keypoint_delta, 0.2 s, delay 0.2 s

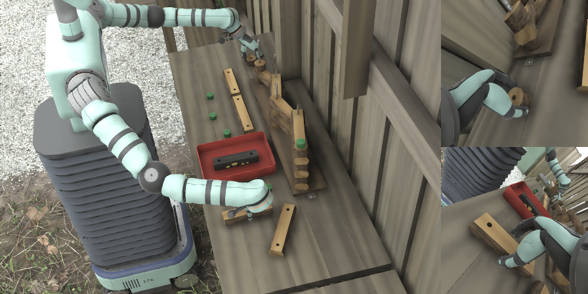R -66 1340 1029, 0 100 0, -23 0 97, 54, tips 13 6 105, 20 72 105, 5 73 105. L -21 1353 1785, 0 100 0, -92 0 40, 32, tips 13 -12 104, 20 -57 105, 5 -57 105. Base. Camera 1372, -8 72 69, 99 11 0

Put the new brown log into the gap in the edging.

R499514500498499514505499487t500507500i500492500m500492500 L499500500514499494487499506t501477495i498510497m500511496 B500500500
